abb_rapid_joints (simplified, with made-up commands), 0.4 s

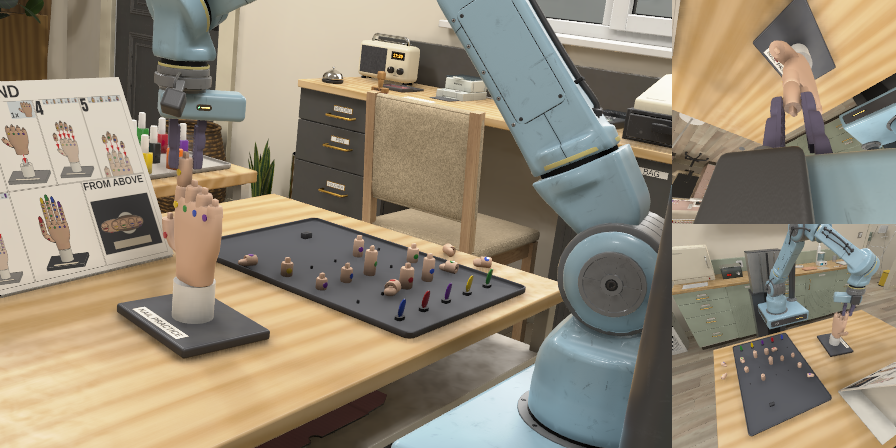R joints -13 31 5 85 -23 75 31, 592 149 218, 0 0 -100, -57 -82 -1, 17. Torso joints 501. Base. Camera -269 901 466, 60 -75 -27, -76 -64 10
MoveAbsJ [-12.6,31.5,4.5,84.9,-23.4,74.7,31.3], v10, fine, tool0;
g_MoveTo 17.4;
Set_torso [501.3];
Set_base [0.0,0.0,0.0];

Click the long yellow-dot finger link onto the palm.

MoveAbsJ [-12.6,31.6,4.5,84.8,-23.4,74.7,31.3], v10, fine, tool0;
g_MoveTo 32.4;
Set_base [0.0,0.2,0.0];
